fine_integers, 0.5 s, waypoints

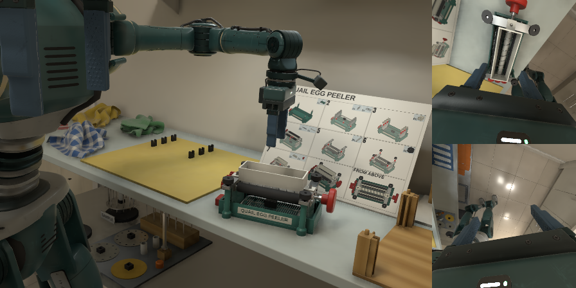R 303 -373 1243, 0 0 -100, 0 -100 0, 110. L 481 248 1045, -1 -1 -100, -25 -97 1, 70. Base. Camera 481 -707 1304, -14 95 -28, 99 16 4
30317,-37269,124293,31398,-1,-11,11000,48051,24793,104539,31097,-3933,-68,6957,0,0,0

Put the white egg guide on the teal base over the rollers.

done
